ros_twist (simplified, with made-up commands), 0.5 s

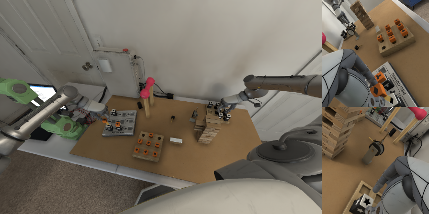R 460 -601 101, 0 1 -100, 48 87 1, 17, tips 15 27 134, 16 75 135, 7 47 80, -11 43 71. L 612 188 139, 0 -1 -100, 28 96 -1, 10, tips 16 -32 134, 16 -68 135, 7 -49 68, -11 -47 60. Base. Head -18 48. Camera 131 -27 697, 63 -21 -75, -31 -95 0

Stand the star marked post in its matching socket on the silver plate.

right_twist: {linear: {x: 0.000, y: -0.001, z: -0.008}, angular: {x: 0.00, y: 0.00, z: -0.01}}
right_gripper: {position: 0.017}
right_thumb: {thumb_x: 0.000, thumb_y: 0.000, thumb_z: 0.000}
right_index: {index_x: 0.000, index_y: 0.000, index_z: 0.000}
right_middle: {middle_x: 0.000, middle_y: 0.000, middle_z: 0.000}
right_ring: {ring_x: 0.000, ring_y: 0.000, ring_z: 0.000}
left_twist: {linear: {x: 0.000, y: 0.000, z: 0.000}, angular: {x: 0.00, y: 0.00, z: 0.00}}
left_gripper: {position: 0.000}
left_thumb: {thumb_x: 0.000, thumb_y: 0.000, thumb_z: 0.000}
left_index: {index_x: 0.000, index_y: 0.000, index_z: 0.000}
left_middle: {middle_x: 0.000, middle_y: 0.000, middle_z: 0.000}
left_ring: {ring_x: 0.000, ring_y: 0.000, ring_z: 0.000}
cmd_vel: {linear: {x: 0.000, y: 0.000}, angular: {z: 0.000}}
head: {pan: 0.00, tilt: 0.00}
